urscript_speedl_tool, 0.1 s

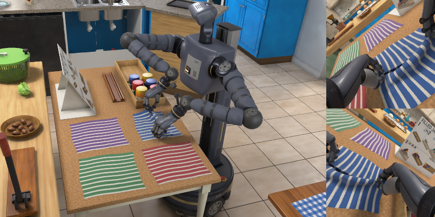R -10 986 1601, -1 99 -11, -97 -4 -26, 0, tips 16 45 122, 21 58 125, 4 57 124, -12 52 121, -28 55 109. L 44 1020 1430, -6 99 9, 96 3 26, 9, tips 16 -39 121, 21 -59 124, 4 -67 124, -13 -62 122, -28 -64 109. Base. Camera 1035, 3 52 85, 100 -5 0

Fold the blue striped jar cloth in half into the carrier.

speedl(in_tool([0.000, 0.000, 0.000, 0.00, 0.00, 0.00]), a=5) # right
rq_move(255) # right
set_thumb([0.000, 0.000, 0.000]) # right
set_index([0.000, 0.000, 0.000]) # right
set_middle([0.000, 0.000, 0.000]) # right
set_ring([0.000, 0.000, 0.000]) # right
set_little([0.000, 0.000, 0.000]) # right
speedl(in_tool([0.000, 0.000, 0.000, 0.00, 0.00, 0.00]), a=5) # left
rq_move(250) # left
set_thumb([0.000, -0.039, -0.012]) # left
set_index([0.000, 0.016, -0.002]) # left
set_middle([0.000, 0.020, 0.000]) # left
set_ring([0.000, 0.015, 0.000]) # left
set_little([0.000, 0.000, 0.000]) # left
set_base([0.000, 0.000, 0.00])
